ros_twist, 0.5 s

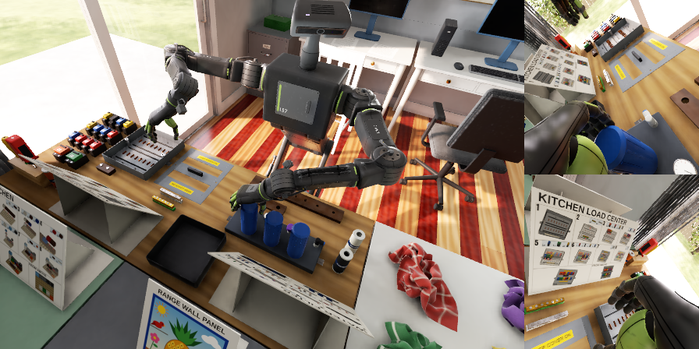R 431 -375 270, -1 -1 -100, 64 -77 0, 58, tips 15 11 124, 21 83 125, 4 84 125, -12 84 122, -27 86 109. L 487 15 165, 0 0 -100, -5 100 0, 67, tips 15 -6 124, 21 -87 125, 3 -88 125, -13 -88 122, -27 -90 109. Base. Camera 965 262 891, -63 -28 -72, -45 89 5

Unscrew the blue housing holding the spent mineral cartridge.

right_twist: {linear: {x: 0.001, y: 0.000, z: 0.000}, angular: {x: 0.00, y: 0.00, z: 0.00}}
right_gripper: {position: 0.058}
right_thumb: {thumb_x: 0.000, thumb_y: 0.000, thumb_z: 0.000}
right_index: {index_x: 0.000, index_y: 0.000, index_z: 0.000}
right_middle: {middle_x: 0.000, middle_y: 0.000, middle_z: 0.000}
right_ring: {ring_x: 0.000, ring_y: 0.000, ring_z: 0.000}
right_little: {little_x: 0.000, little_y: 0.000, little_z: 0.000}
left_twist: {linear: {x: 0.003, y: 0.002, z: -0.002}, angular: {x: 0.00, y: 0.00, z: -2.02}}
left_gripper: {position: 0.067}
left_thumb: {thumb_x: 0.000, thumb_y: 0.000, thumb_z: 0.000}
left_index: {index_x: 0.000, index_y: 0.000, index_z: 0.000}
left_middle: {middle_x: 0.000, middle_y: 0.000, middle_z: 0.000}
left_ring: {ring_x: 0.000, ring_y: 0.000, ring_z: 0.000}
left_little: {little_x: 0.000, little_y: 0.000, little_z: 0.000}
cmd_vel: {linear: {x: 0.000, y: 0.000}, angular: {z: 0.000}}
